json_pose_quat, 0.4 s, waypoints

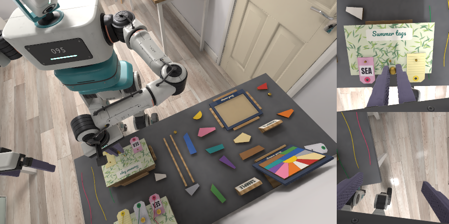R 510 -171 977, -1 0 -100, 0 -100 0, 128. L 464 135 929, -1 1 -100, 42 -91 -1, 14. Base. Camera 676 377 1598, -48 -3 -88, 11 99 -9
{"right": {"position": [0.510, -0.171, 0.977], "rotation": [0.001, -1.000, 0.000, 0.003], "gripper": 0.128}, "left": {"position": [0.464, 0.135, 0.929], "rotation": [0.006, -0.976, -0.216, 0.005], "gripper": 0.014}, "base": [0.000, 0.000, 0.000]}

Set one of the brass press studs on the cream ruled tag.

{"left": {"position": [0.472, 0.123, 0.930], "rotation": [0.001, -0.976, -0.216, 0.002], "gripper": 0.000}}
